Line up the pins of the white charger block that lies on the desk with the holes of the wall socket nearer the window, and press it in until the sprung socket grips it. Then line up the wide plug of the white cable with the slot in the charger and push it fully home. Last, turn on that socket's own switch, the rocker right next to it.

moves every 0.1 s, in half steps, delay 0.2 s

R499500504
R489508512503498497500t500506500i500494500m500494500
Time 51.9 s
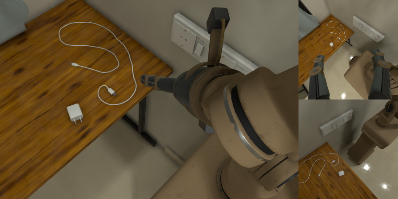C559 R519592314495575566600504503106t500437622i510562623m490562623e565566304

R474524525505494491500t500512500i500489500m500489500
R455542537508490486500t500511500i500489500m500489500
R438556549509486481500t500509499i500490499m500490499
R429564557508484480500t500507499i500490499m500490499
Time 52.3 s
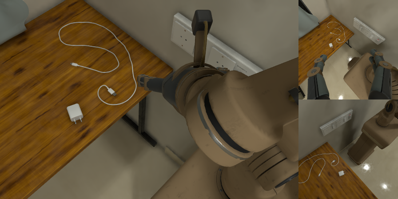C559 R514597319497572569600497507091t500447623i510552624m490552624e563565302

R425570561504482481500t500506500i500489500m500489500
R422570564498480485500t500506500i500495500m500495500
R422570564495480487500t500506500i500495500m500495500
R422570564494482492500t500507500i500496500m500496500
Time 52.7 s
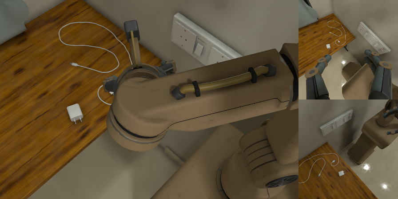C559 R497612331500571571596481519072t500455622i510541623m490541623e550565298

R422570564491482495500t500499500i500496500m500496500
R423568565487482499500t500508500i500489499m500489499
R423568565486484503500t500502500i500499500m500499500
R423568565485488508500t500501500i500500501m500500501
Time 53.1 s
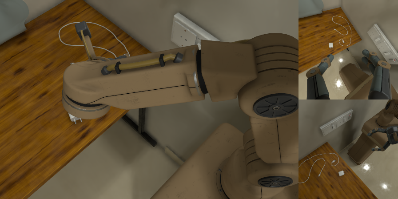C559 R480627345496576565592477531062t500459622i510535623m490535623e533570302

R422570564483490512500t500500499i500504501m500504501
R426568562485492516500t500501500i500502500m500502500
R429562559487494518500t500501500
R440552550489496517500
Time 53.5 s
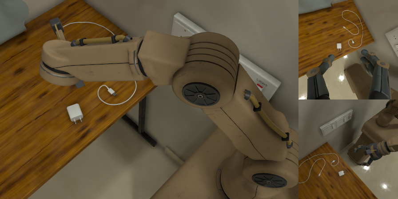C559 R463643358488582555591487539060t500462622i510536624m490536624e519581312

R456538538492498517500
R474522525496498513500
R490508510
hold
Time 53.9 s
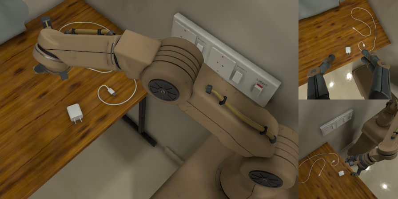C559 R453652366478584549591499541060t500462622i510537623m490537623e513591318

hold
hold
hold
R500500503
R502500504
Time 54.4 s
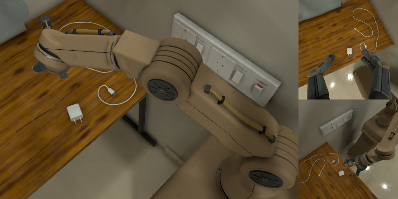C559 R452652367477584550591500541060t500462622i510537623m490537623e513591318

hold
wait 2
R501502501
R501508501e499512499
R501518501e499522499
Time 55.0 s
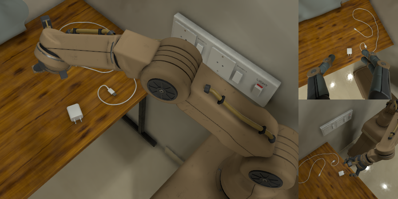C559 R452652367477584550591500541060t500462622i510537623m490537623e513591318

R501528501e499530499
R501536501e499538499
R501544501e497546500
R501552501e497548500
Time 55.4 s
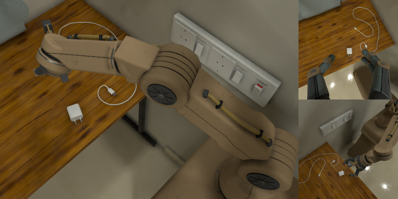C559 R452657367477584550591500541060t500462622i510537623m490537623e513597318

R501556501e497548500
R501550501e497546500
R501544501e497544500
R501540501e499542499
